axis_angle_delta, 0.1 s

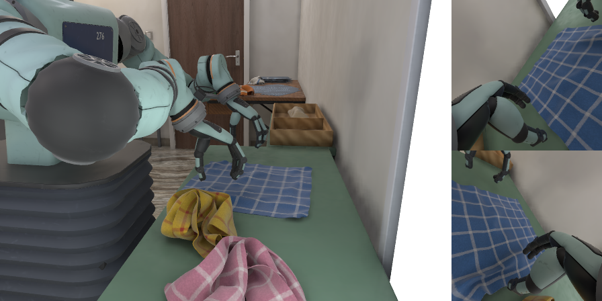R 377 -60 63, 0 0 -100, 93 36 0, 48, tips 13 9 104, 18 70 106, 4 70 105. L 409 173 63, -1 0 -100, -96 26 1, 51, tips 13 -7 105, 18 -71 105, 4 -71 105. Base. Camera 489 -668 297, -15 95 -29, 99 15 -1

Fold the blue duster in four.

right position: 0.4 -0.2 0.2; rotation: -0.31 -0.04 -0.95 1.6; gripper: 4.8; thumb: 0.0 0.0 0.0; index: 0.0 0.0 0.0; middle: 0.0 0.0 0.0
left position: 0.6 0.1 0.3; rotation: 0.00 -0.05 1.00 2.8; gripper: 3.5; thumb: 0.1 -0.9 -0.1; index: 0.0 0.5 0.0; middle: 0.0 0.3 -0.1
base: 0.0 0.0 0.0
